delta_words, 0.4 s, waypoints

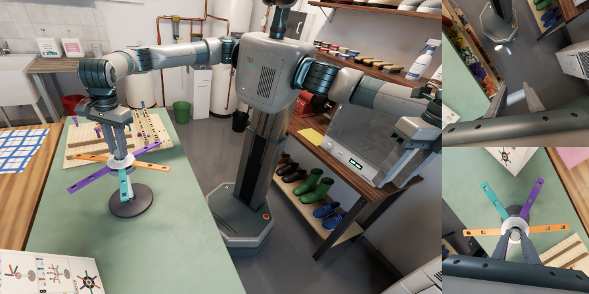R -301 452 525, 0 100 0, -95 0 31, 30. L 446 323 339, 1 100 0, 100 -1 5, 44. Base. Camera 1595, 6 60 79, 100 -10 0

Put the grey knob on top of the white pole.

R down 4 away 1 tipaway 0 close 10 B500500500
